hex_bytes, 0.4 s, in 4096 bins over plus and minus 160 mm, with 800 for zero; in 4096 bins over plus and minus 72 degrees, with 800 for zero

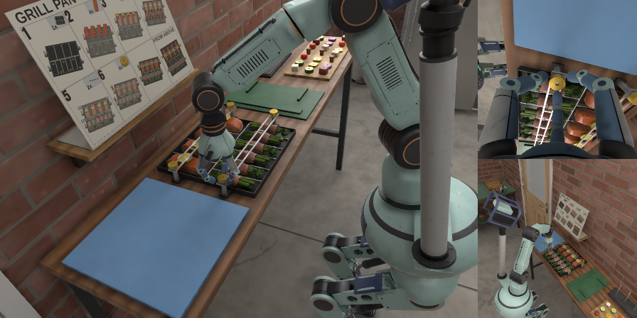R -108 621 718, 0 100 0, -73 0 68, 36, tips 0 -26 146, 23 13 147, -23 13 146. Base. Camera 692, -6 62 78, 100 10 0

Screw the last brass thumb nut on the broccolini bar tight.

8018058017FB801263BDC800800800800800800800800800800800800
